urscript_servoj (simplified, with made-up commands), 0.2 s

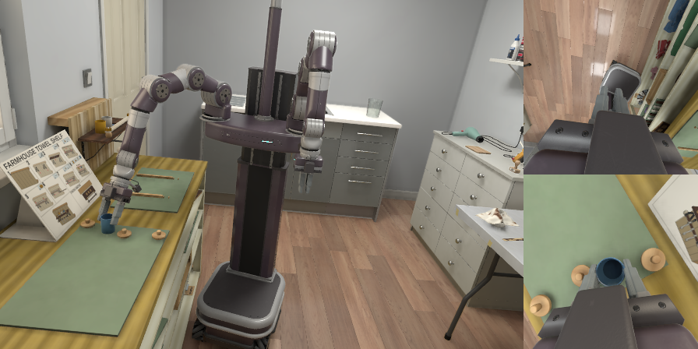R joints 26 64 26 72 -43 -14 25, 549 -386 55, 50 -6 -87, -11 -99 0, 45. L joints 15 20 22 126 -1 11 1, 329 260 221, 0 0 -100, 26 -97 0, 13. Torso joints 819. Base. Camera 1558 368 739, -91 -20 -37, -25 96 10
right: servoj([0.4547, 1.1207, 0.4480, 1.2563, -0.7499, -0.2475, 0.4350])
right: rq_move(133)
left: servoj([0.2596, 0.3566, 0.3887, 2.1961, -0.0191, 0.1999, 0.0202])
left: rq_move(219)
set_torso([0.819])
set_base([0.000, 0.000, 0.0000])

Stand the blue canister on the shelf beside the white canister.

right: servoj([0.4633, 1.0308, 0.5077, 1.2906, -0.6906, -0.2637, 0.3733])
right: rq_move(140)
left: servoj([0.2604, 0.3555, 0.3893, 2.1977, -0.0186, 0.1983, 0.0189])
